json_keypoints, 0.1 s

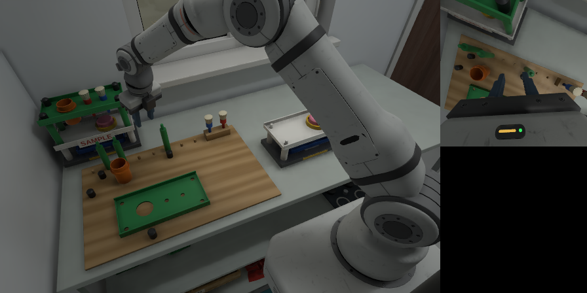R 636 365 179, 22 10 -97, 44 -90 1, 38. Base. Camera -70 375 674, 68 -25 -69, -38 -92 -5
{"arm": {"points": [609.0, 352.7, 295.4, 623.1, 390.9, 178.9, 648.7, 339.2, 179.3]}, "base": [0.0, 0.0, 0.000]}

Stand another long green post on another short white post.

{"arm": {"points": [617.0, 406.6, 288.2, 632.1, 446.8, 172.4, 660.0, 396.2, 173.0]}, "base": [-0.1, 0.0, 0.000]}
